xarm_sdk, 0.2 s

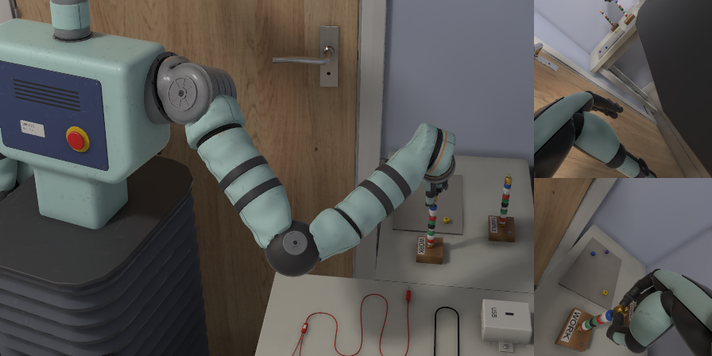R 240 -607 129, 0 0 -100, 100 -4 0, 3, tips 15 27 90, 15 49 92, 6 37 53. L 248 60 81, 0 0 -100, -42 91 0, 81, tips 13 10 103, 18 -89 104, 3 -90 105. Base. Camera -1061 -901 1102, 74 36 -57, 42 -91 -4
right.set_servo_cartesian([240.1, -607.2, 129.3, -180.0, 0.1, 87.5])
right.set_gripper_position(33)
right.move_thumb(14.8, 27.4, 90.3)
right.move_index(15.2, 48.7, 91.7)
right.move_middle(5.7, 37.5, 52.8)
left.set_servo_cartesian([248.5, 60.2, 81.4, -180.0, -0.1, -155.2])
left.set_gripper_position(850)
left.move_thumb(12.8, 10.4, 103.3)
left.move_index(17.8, -89.1, 104.3)
left.move_middle(3.4, -89.5, 105.2)
base.move(0.0, 0.0, 0.0)

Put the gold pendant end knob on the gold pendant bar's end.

right.set_servo_cartesian([242.3, -608.9, 127.2, -180.0, 0.1, 87.5])
right.set_gripper_position(0)
right.move_thumb(15.6, 34.8, 87.2)
right.move_index(17.2, 39.6, 86.6)
right.move_middle(5.7, 37.0, 53.5)
left.set_servo_cartesian([248.4, 60.2, 81.4, -179.9, 0.0, -155.2])
left.move_thumb(12.7, 10.3, 103.3)
base.move(0.1, 0.0, 0.0)
